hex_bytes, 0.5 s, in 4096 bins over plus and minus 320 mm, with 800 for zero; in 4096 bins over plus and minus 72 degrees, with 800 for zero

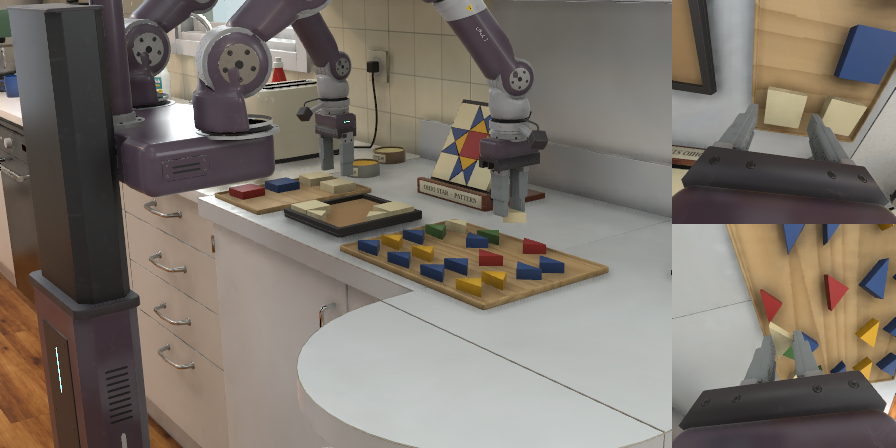R 283 420 1553, 0 100 0, -85 0 -52, 27. L -14 442 2024, 1 100 0, -53 0 85, 70. Base. Camera 499, -1 27 96, 100 4 0

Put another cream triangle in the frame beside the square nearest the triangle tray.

4828568058057FF7EABD680080280080080080040C800800800
